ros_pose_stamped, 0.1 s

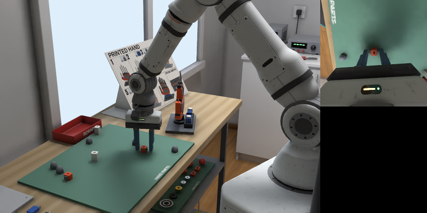R 537 141 27, -1 0 -100, 74 67 0, 34. Base. Camera -359 812 600, 72 -59 -36, -64 -77 0
pose: {position: {x: 0.5371, y: 0.1406, z: 0.0266}, orientation: {x: -0.403, y: -0.915, z: 0.001, w: 0.003}}
gripper: {position: 0.0344}
base: {forward: 0.0000, left: 0.0000, turn_left: 0.000}

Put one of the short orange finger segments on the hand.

pose: {position: {x: 0.5370, y: 0.1406, z: 0.0264}, orientation: {x: -0.403, y: -0.915, z: 0.001, w: 0.003}}
gripper: {position: 0.0004}
base: {forward: 0.0001, left: 0.0000, turn_left: 0.000}
